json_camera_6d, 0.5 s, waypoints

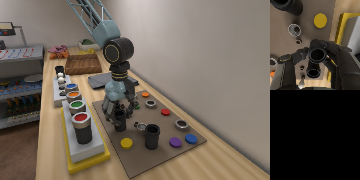R -60 111 646, -2 89 46, -90 19 -40, 45, tips 0 -29 174, 30 21 176, 0 39 179, -30 22 176. Camera 1279, 2 -89 -46
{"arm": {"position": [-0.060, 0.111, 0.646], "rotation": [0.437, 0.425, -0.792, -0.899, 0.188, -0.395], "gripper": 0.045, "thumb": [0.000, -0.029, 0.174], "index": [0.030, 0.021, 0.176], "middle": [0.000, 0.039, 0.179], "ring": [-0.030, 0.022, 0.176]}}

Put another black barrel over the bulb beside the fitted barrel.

{"arm": {"position": [-0.084, 0.005, 0.619], "rotation": [0.437, 0.425, -0.792, -0.899, 0.188, -0.395], "gripper": 0.031, "thumb": [0.000, 0.001, 0.162], "index": [0.030, 0.011, 0.172], "middle": [0.000, 0.007, 0.170], "ring": [-0.030, 0.011, 0.172]}}
